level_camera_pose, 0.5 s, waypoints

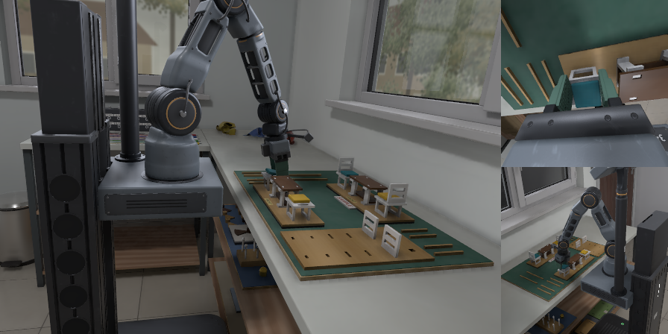R 110 290 1066, 19 98 4, 21 0 -98, 44. Base. Camera 372, 2 26 97, 100 -6 0
R528572516519598504521500402044 B500500500

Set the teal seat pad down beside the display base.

R527576516492600497522499402039
